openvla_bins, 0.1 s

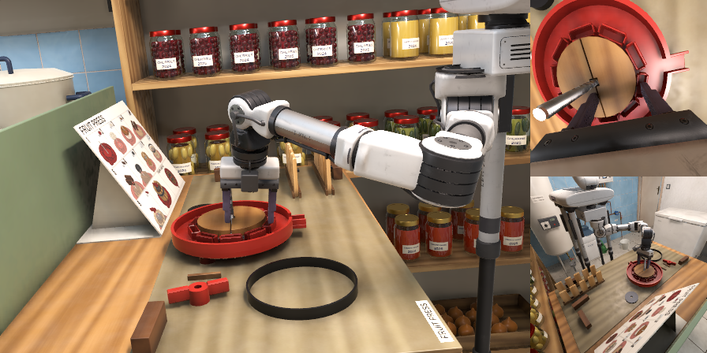R -32 79 1046, -2 90 44, 100 1 3, 75. Base. Camera 432, -8 -96 -27

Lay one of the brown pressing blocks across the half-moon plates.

126 122 120 127 128 128 174 128 128 128
